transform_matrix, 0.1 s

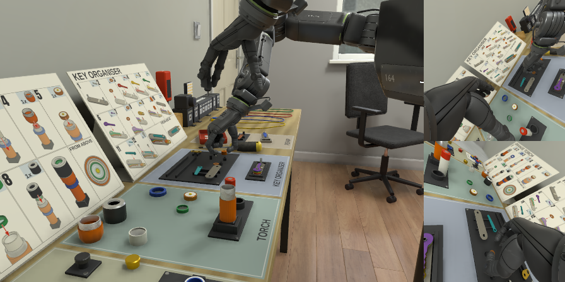R 527 -129 37, -1 1 -100, 95 30 0, 14, tips 14 21 91, 14 58 91, 6 37 62, -9 33 55, -18 33 50. L 541 92 243, 0 0 -100, -72 70 0, 81, tips 13 10 103, 18 -89 104, 3 -90 105, -11 -90 102, -24 -88 86. Base. Camera 661 693 307, -12 -95 -27, -99 13 -1
right matrix: -0.297 0.955 -0.006 0.527 0.955 0.297 0.007 -0.129 0.008 -0.004 -1.000 0.037; gripper: 0.014; thumb: 0.014 0.021 0.091; index: 0.014 0.058 0.091; middle: 0.006 0.037 0.062; ring: -0.009 0.033 0.055; little: -0.018 0.033 0.050
left matrix: -0.696 -0.718 -0.002 0.541 -0.718 0.696 0.001 0.092 0.001 0.002 -1.000 0.243; gripper: 0.081; thumb: 0.013 0.010 0.103; index: 0.018 -0.089 0.104; middle: 0.003 -0.090 0.105; ring: -0.011 -0.090 0.102; little: -0.024 -0.088 0.086
base: 0.000 0.000 0.000

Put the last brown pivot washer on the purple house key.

right matrix: -0.430 0.903 -0.003 0.543 0.903 0.430 0.004 -0.146 0.004 -0.001 -1.000 0.028; thumb: 0.014 0.021 0.090; index: 0.014 0.058 0.092; ring: -0.009 0.033 0.054
left matrix: -0.696 -0.718 -0.003 0.541 -0.718 0.696 0.001 0.093 0.001 0.003 -1.000 0.242
